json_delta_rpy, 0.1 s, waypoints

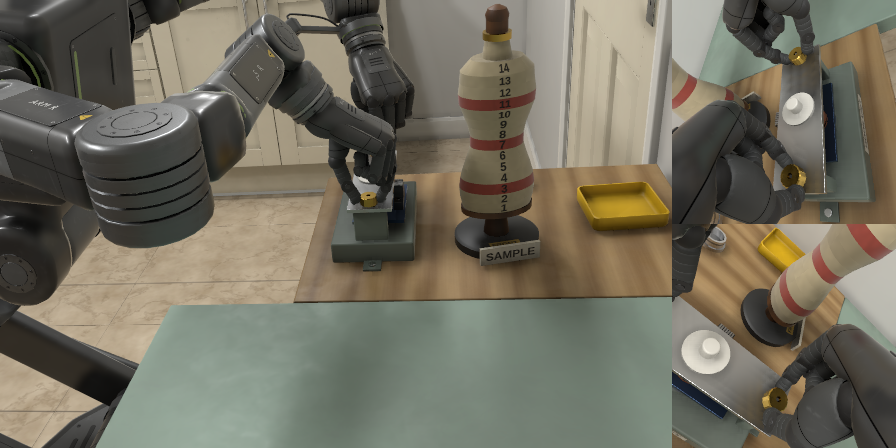R 472 -86 97, 0 -1 -100, 100 8 0, 8, tips 16 30 124, 15 62 125, 7 45 63, -10 43 56, -22 41 51. L 475 70 97, 0 0 -100, -41 91 0, 9, tips 15 -30 124, 16 -62 125, 7 -45 63, -10 -42 56, -22 -42 51. Base. Camera 560 -923 518, -14 87 -48, 99 10 -10

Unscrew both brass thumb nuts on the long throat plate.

{"right": {"position": {"x": -0.6, "y": 0.3, "z": -0.2}, "rotation": {"roll": 0.5, "pitch": 0.0, "yaw": 28.7}, "grip": 0.00, "thumb": {"thumb_x": 0.5, "thumb_y": 12.3, "thumb_z": -3.6}, "index": {"index_x": 2.2, "index_y": -15.0, "index_z": -4.8}, "middle": {"middle_x": -0.1, "middle_y": -0.5, "middle_z": 0.2}, "ring": {"ring_x": -0.2, "ring_y": -0.6, "ring_z": 0.2}, "little": {"little_x": 0.8, "little_y": -0.9, "little_z": 0.7}}, "left": {"position": {"x": -0.2, "y": -0.7, "z": 0.5}, "rotation": {"roll": 0.0, "pitch": 0.0, "yaw": 28.7}, "grip": 0.00, "thumb": {"thumb_x": 0.8, "thumb_y": -12.7, "thumb_z": -4.0}, "index": {"index_x": 1.5, "index_y": 10.7, "index_z": -3.3}, "middle": {"middle_x": 0.0, "middle_y": 0.8, "middle_z": 0.5}, "ring": {"ring_x": -0.5, "ring_y": 0.5, "ring_z": 0.6}, "little": {"little_x": 0.8, "little_y": 1.3, "little_z": 0.9}}, "base": {"forward": 0.1, "left": -0.2, "turn_left": 0.0}}
